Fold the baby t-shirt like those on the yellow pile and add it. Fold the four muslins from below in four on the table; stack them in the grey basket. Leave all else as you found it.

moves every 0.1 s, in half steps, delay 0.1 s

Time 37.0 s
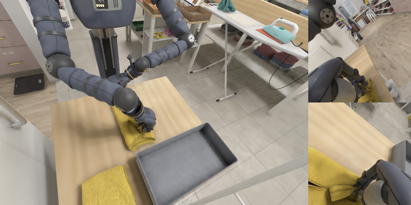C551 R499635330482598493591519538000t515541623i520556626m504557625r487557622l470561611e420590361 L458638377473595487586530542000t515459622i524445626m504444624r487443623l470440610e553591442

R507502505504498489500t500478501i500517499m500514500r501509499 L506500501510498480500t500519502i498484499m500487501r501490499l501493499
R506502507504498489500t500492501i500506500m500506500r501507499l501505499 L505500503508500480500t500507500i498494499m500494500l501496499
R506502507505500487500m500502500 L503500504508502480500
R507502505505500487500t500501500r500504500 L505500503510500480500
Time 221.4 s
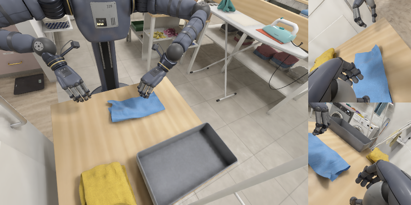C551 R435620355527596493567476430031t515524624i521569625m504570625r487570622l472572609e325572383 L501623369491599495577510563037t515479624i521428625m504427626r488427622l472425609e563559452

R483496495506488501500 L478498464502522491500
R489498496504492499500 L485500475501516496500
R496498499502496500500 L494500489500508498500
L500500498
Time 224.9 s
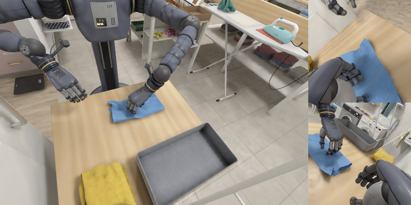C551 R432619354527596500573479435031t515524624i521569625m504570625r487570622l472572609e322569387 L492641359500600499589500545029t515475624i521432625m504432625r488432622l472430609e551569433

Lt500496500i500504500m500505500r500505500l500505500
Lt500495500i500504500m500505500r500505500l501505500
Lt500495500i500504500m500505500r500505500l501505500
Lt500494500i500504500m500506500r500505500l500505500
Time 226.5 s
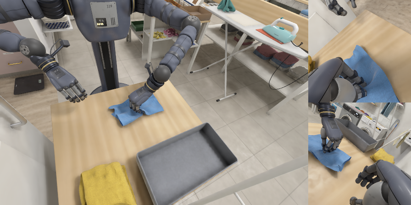C551 R432619354527596500573479435031t515524624i521569625m504570625r487570622l472572609e322569387 L492641359500600499589500545000t514463626i521448626m504449626r487453622l472451609e551568433

Li497525487
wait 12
L500494502
L500482502
L500462500
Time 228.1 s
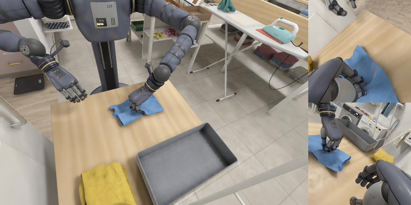C551 R432619354527596500573479435031t515524624i521569625m504570625r487570622l472572609e322569387 L492640359500600500589500545000t514462625i522447626m505448626r487452623l472451609e551568433

L500448502
L500442502e503464505
L500442500e503466504
L500444500e503468505
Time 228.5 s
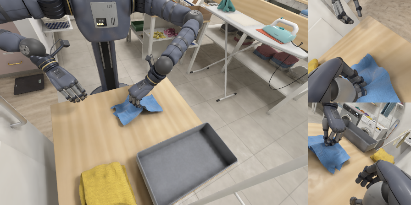C551 R432619354527596500573479435031t515524624i521569625m504570625r487570622l472572609e322569387 L492630359500600499589500545000t514462625i521447626m505448626r487451623l472451609e552563434

L500444500e500470502
L500442500e501470504
L500444502e501472506
L500444500e498472502
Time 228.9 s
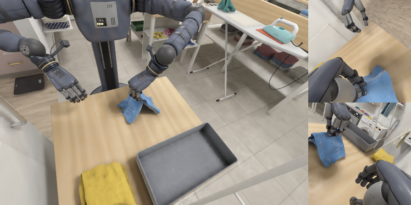C551 R432619354527596500573479435031t515524624i521569625m504570625r487570622l472572609e322569387 L492617359500600499589500545000t514462625i521447626m505448626r487451623l472451609e553556435

L500444500
L500456500
L500472500
L500486500
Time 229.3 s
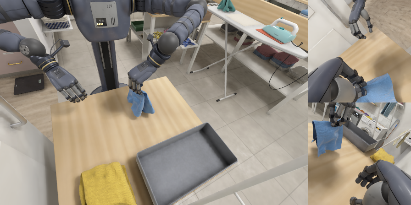C551 R432619354527596500573479435031t515524624i521569625m504570625r487570622l472572609e322569387 L492607359500600500589500545000t514462625i521447626m505448626r487451623l472451609e553551436

L500494500
hold
hold
hold
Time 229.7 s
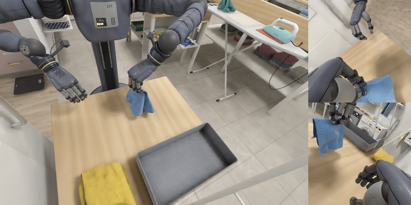C551 R432619354527596500573479435031t515524624i521569625m504570625r487570622l472572609e322569387 L492605359500600500589500545000t514462625i521447626m505448626r487451623l472451609e553550436

hold
hold
hold
hold
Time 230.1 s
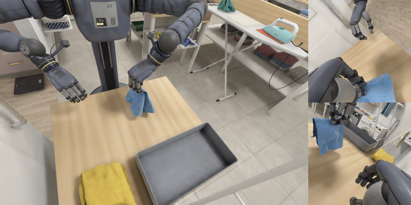C551 R432619354527596500573479435031t515524624i521569625m504570625r487570622l472572609e322569387 L492605359500600500589500545000t514462625i521447626m505448626r487451623l472451609e553550437

hold
hold
hold
hold
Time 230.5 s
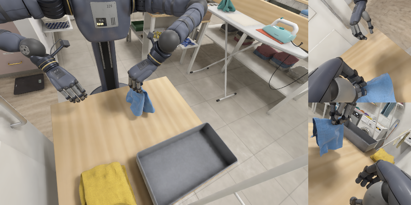C551 R432619354527596500573479435031t515524624i521569625m504570625r487570622l472572609e322569387 L492605359500600500589500545000t514462625i521447626m505448626r487451623l472451609e553550437

hold
hold
hold
hold
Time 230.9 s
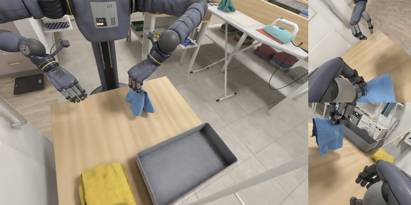C551 R432619354527596500573479435031t515524624i521569625m504570625r487570622l472572609e322569387 L492605359500600500589500545000t514462625i521447626m505448626r487451623l472451609e553550437

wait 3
L498502500503500493500
L498502498506500489500
L495504497510500480500
L493506497513500475500
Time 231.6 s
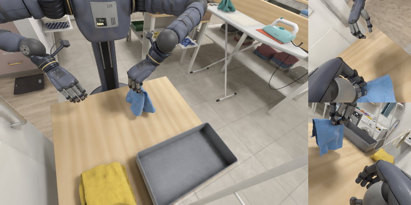C551 R432619354527596500573479435031t515524624i521569625m504570625r487570622l472572609e322569387 L492606359504600502589496545000t514462625i521447626m505448626r487451623l472451609e551549435

L491508496513500473500e456466466
L491512496513500473500e449468461
L489512494512500471500
L487512495512500471500
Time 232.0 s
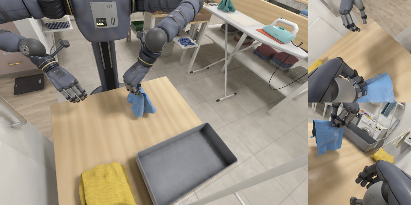C551 R432619354527596500573479435031t515524624i521569625m504570625r487570622l472572609e322569387 L491608359523597511586474543000t514462625i521447626m505448626r487451623l472451609e542542428

L482516493515500472500
L480518490513500473500
L475522487513500475500
L472522485512500477500
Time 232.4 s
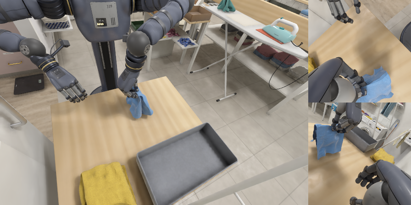C551 R432619354527596500573479435031t515524624i521569625m504570625r487570622l472572609e322569387 L488611357542588521579453540000t514462625i521448626m505448626r487451623l472451609e529540419

L466526485507500482500
L459528482504502489500e446534468
L455530479503502493500e456550474
R500500500 L457532478e460558476
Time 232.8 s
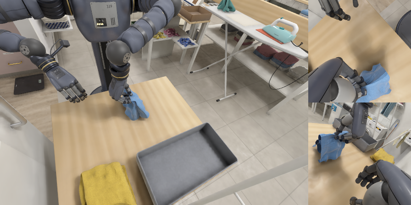C551 R432619354527596500573479435031t515524624i521569625m504570625r487570622l472572609e322569387 L481616354554580526572440536000t514462625i521448626m505448626r487451623l472451609e516544411

L459536480500500500500e468558484
L464538483499500504500e475554489
L469540486497500507500e482552491
L473542487495500507500e486552493
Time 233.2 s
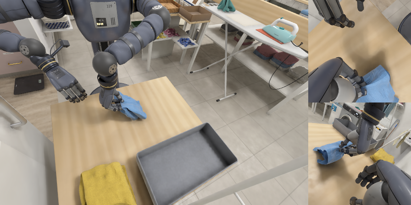C551 R431619354527596500573479435031t515524624i521569625m504570625r487570622l472572609e322569387 L473623349554580527572440536000t514462625i521448626m505448626r487451623l472451609e508556407

L475546489492500512500e500548500
L480546490491500516500e513552505
L486536493493500516500e516544507
L493526495494500511500e511532504
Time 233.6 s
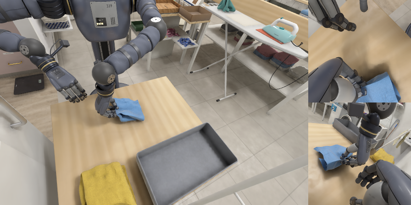C551 R431619354527596500573479435031t515524624i521569625m504570625r487570622l472572609e322569387 L467633347547585523576448538000t514462625i521448626m505448626r487451623l472451609e508567407

L498512498e509516504
L498504500
hold
hold
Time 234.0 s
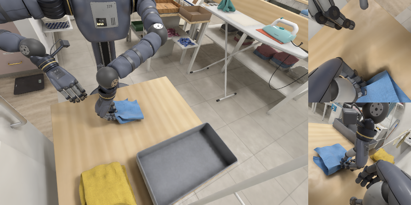C551 R432619354527596500573479435031t515524624i521569625m504570625r487570622l472572609e322569387 L466637346542588521579453540000t514462625i521448626m505448626r487451623l472451609e509572408

hold
hold
hold
L500504500
L500510500502500498500
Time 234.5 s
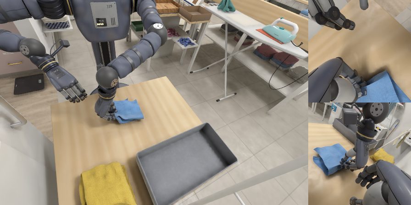C551 R432619354527596500573479435031t515524624i521569625m504570625r487570622l472572609e322569387 L466637346542588521579453540000t514462625i521448626m505448626r487451623l472451609e509572407

L498512500503500495500e483516497
L498510500e487518499
L498506500502500498500e492510500
Le493504497
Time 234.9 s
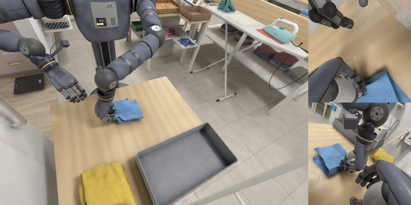C551 R431619354527596500573479435031t515524624i521569625m504570625r487570622l472572609e322569387 L465639346544587522578451539000t514462625i521448626m505448626r487451623l472451609e507574407

hold
hold
hold
L498500498t506456475r501501499
Lt504468484i498516493m499507495r500496500l499495501
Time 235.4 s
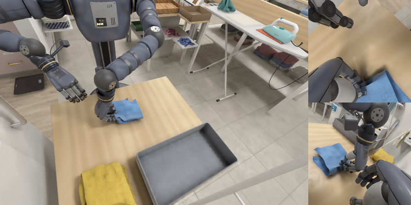C551 R431619354527596500573479435031t515524624i521569625m504570625r487570622l472572609e322569387 L465639346545587522577450539000t514462625i521448626m505448626r487451623l472451609e506575407

L495498497t502493495i499496499m499493498r500490500l499486501
L493498497t501512499i500490499m499485500r500482499l500480500
L494496499t501517500i501484499m500484500r501486500l501485499
L496496499t500518501i501485499r501491499l501493499
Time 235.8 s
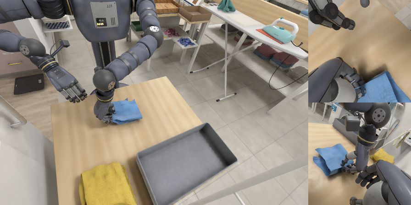C551 R432619354527596500573479435031t515524624i521569625m504570625r487570622l472572609e322569387 L464639345545587522577450539004t515460623i520443625m504441625r487441622l471438610e505575407

L495498497t500507500i500492500r500495499l501496499
L495498497t500501500i500499500m500499500
L496498499
L496496499m500501500
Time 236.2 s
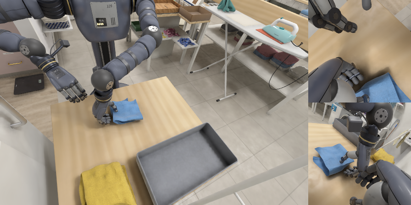C551 R432619354527596500573479435031t515524624i521569625m504570625r487570622l472572609e322569387 L463638345545587522577450539032t515476624i521430625m504430626r488431621l472429609e504575407

L493486497497500505500
L493474497494500509500
L498462498491500516500
L504454501488500523500
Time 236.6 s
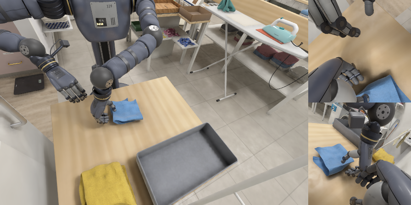C551 R431619354527596500573479435031t515524624i521569625m504570625r487570622l472572609e322569387 L462636344543588521578452540030t515476624i521431625m504431625r487430621l473429609e505574407

L516454509489500527500
L528460519487500527500
L543466528487500527500e596506541
L552470532489500525500
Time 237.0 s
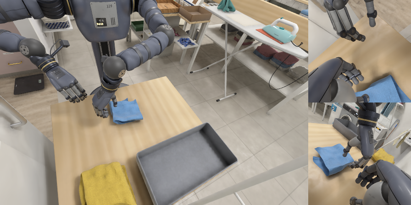C551 R431619354527596500573479435031t515524624i521569625m504570625r487570622l472572609e322569387 L464626346525596512586472543030t515476624i521431625m504431625r487430621l473429609e520574411

L547480529492500520500
L535490523495500513500
L519496512497500507500
hold
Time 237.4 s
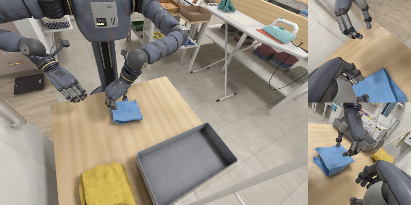C551 R432619354527596500573479435031t515524624i521569625m504570625r487570622l472572609e322569387 L473622351511599505589488545030t515476624i521431625m504431625r487430621l473429609e537576421

hold
hold
L493506493
L487512486
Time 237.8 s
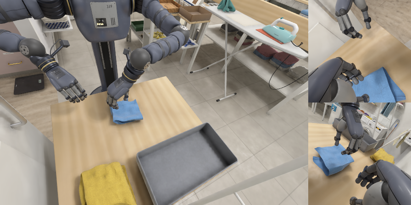C551 R431619354527596500573479435031t515524624i521569625m504570625r487570622l472572609e322569387 L474622352510599504589489545030t515476624i521431625m504431625r487430621l473429609e538576422

L480524482502500498500
L475530479
L478536482502500498500
L485536487502500498500
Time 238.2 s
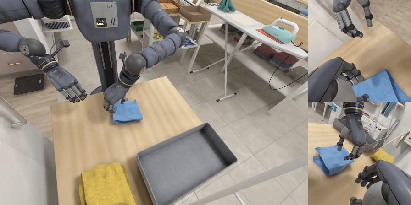C551 R431619354527596500573479435031t515524624i521569625m504570625r487570622l472572609e322569387 L470626348511599505589488544030t515476624i521431625m504431625r487430621l473429609e532578419

L490538492
L493540495500500498500
L496534499
L500522500e498504500
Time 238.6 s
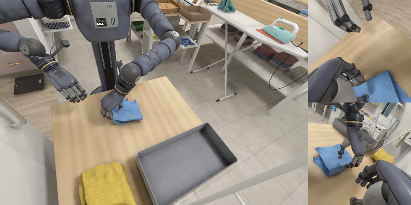C551 R432619354527596500573479435031t515524624i521569625m504570625r487570622l472572609e322569387 L467634346512599506589486544030t515476624i521431625m504431625r487430621l473429609e528582417

L500512500
hold
hold
hold
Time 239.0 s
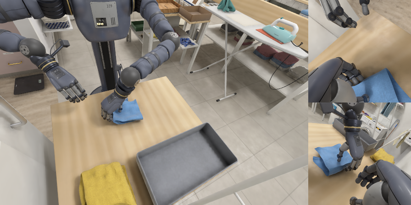C551 R432619354527596500573479435031t515524624i521569625m504570625r487570622l472572609e322569387 L467638346513599506589486544030t515476624i521431625m504431625r487430621l473429609e527583417

L500504500
L500508500
L500510502
L500508500
L502508500
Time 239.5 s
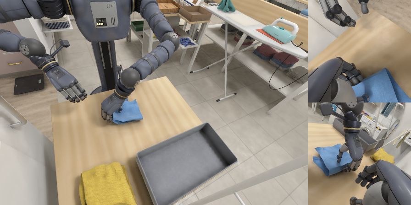C551 R432619354527596500573479435031t515524624i521569625m504570625r487570622l472572609e322569387 L467639346513599506589486544030t515476624i521431625m504431625r487430621l473429609e527583417

L500508500
L500506500
hold
Lm500499500
Li500499501
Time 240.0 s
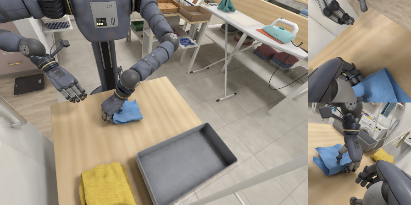C551 R431619354527596500573479435031t515524624i521569625m504570625r487570622l472572609e322569387 L467640346512599506589486544030t515476624i521432625m504431625r487430621l473429609e527584417

Lt500497500i500502501m500504500r500503500l500504500
Lt500496500i500504500m500505500r500504500l500505500
L502504502t500496500i500505500m500505500r500504500l500505500
Lt500496500i500506500m500505500r500504500l500504500
Lt500496500i500505500m500505500r500504500l500504500
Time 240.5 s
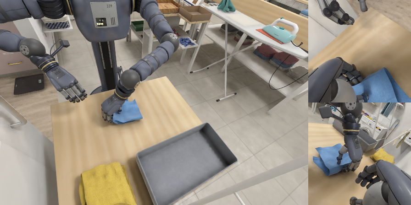C551 R431619354527596500573479435031t515524624i521569625m504570625r487570622l472572609e322569387 L467640346512599506589486544022t515472624i521435625m504436625r487434621l472433609e527584417

Lt500496500i500506500m500505500r500504500l500504500
Lt500496500i500506500m500505500r500504500l500504500
Lt500496500i500506500m500505500r500504500l500504500
Lt500496500i500506500m500505500r500504500l500504500
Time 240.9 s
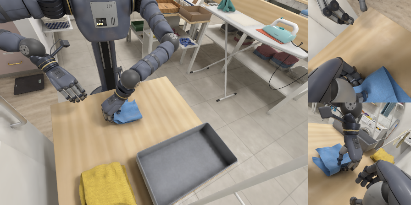C551 R431619354527596500573479435031t515524624i521569625m504570625r487570622l472572609e322569387 L467640346512599506589486544010t515468624i521443626m504442626r487439621l472439609e527584417

Lt500496500i500506500m500506500r500504500l500504500
Lt499495500i500507499m500506500r500504500l500504500
Lt499494500i500507498m500506499r500504500l500504500
Lt500492499m500506499r500505500l500505500
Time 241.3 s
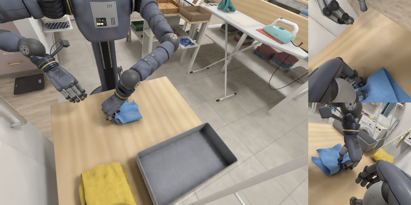C551 R431619354527596500573479435031t515524624i521569625m504570625r487570622l472572609e322569387 L467640346513599506589486544003t515466625i521448626m504448626r487444621l472444609e527584417

Lt501488496i499507497m500504498r500508500l501506500
Lt503472488i498516493m501509495
Lt505459478i497524488m502512492
Lt506457476i497526487m502513493l500501500
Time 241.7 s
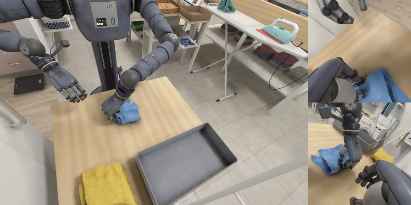C551 R431619354527596500573479435031t515524624i521569625m504570625r487570622l472572609e322569387 L467641346513599506589486544000t515464625i521449626m503450626r487452622l473450609e527584417

hold
hold
hold
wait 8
L502484502502500498500
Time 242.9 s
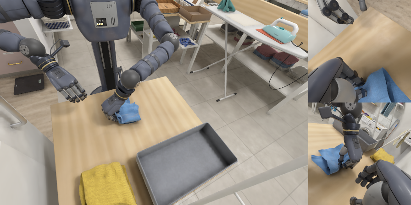C551 R431619354527596500573479435031t515524624i521569625m504570625r487570622l472572609e322569387 L467641346513599506589486544000t515464625i521450626m502450626r487452622l472451609e527584417

L507466503503500493500
L511444506503500493500
L518430510503498493500
L527422513
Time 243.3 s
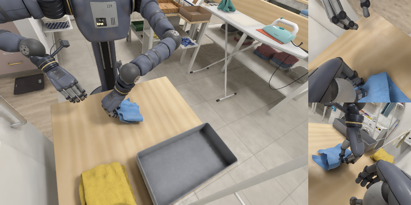C551 R431619354527596500573479435031t515524624i521569625m504570625r487570622l472572609e322569387 L469632347517598508588482544000t515464625i521450626m502450626r487452622l472451609e528580416

L534424515500496502500e535458513
L538434517499494504500
L538442515497490507500
L535448513494482509500
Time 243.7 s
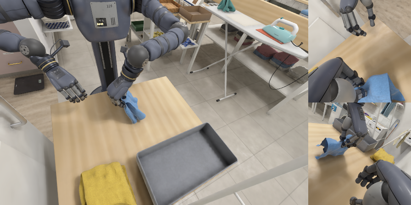C551 R432619354527596500573479435031t515524624i521569625m504570625r487570622l472572609e322569387 L476617350516599508586483548000t515464625i521450626m502450626r487452622l472451609e535572419

L535454511490474510500
L535458511488470513500
L535462511490470512500
L535466509490470512500t506457476
